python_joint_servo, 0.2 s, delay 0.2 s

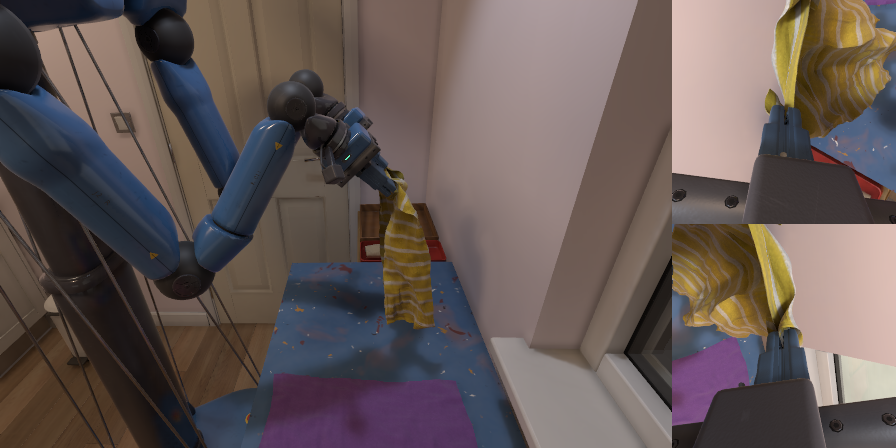R joints -28 16 129 -8 -99 -72, 541 -6 1245, 68 21 -70, 71 0 70, 2. L joints -10 10 136 5 -100 -82, 536 114 1244, 70 -21 -69, -70 0 -71, 2. Torso joints 839. Base. Camera 494 -612 1504, -7 87 -48, 100 6 -5
right.servo_j([-0.486, 0.274, 2.250, -0.136, -1.733, -1.252])
right.gripper.move(0.002)
left.servo_j([-0.183, 0.178, 2.382, 0.079, -1.749, -1.425])
left.gripper.move(0.002)
torso.move(0.839)
base.move(0.000, 0.000, 0.000)

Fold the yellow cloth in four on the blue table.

right.servo_j([-0.487, 0.273, 2.248, -0.139, -1.733, -1.251])
right.gripper.move(0.003)
left.servo_j([-0.185, 0.176, 2.382, 0.075, -1.748, -1.425])
left.gripper.move(0.003)
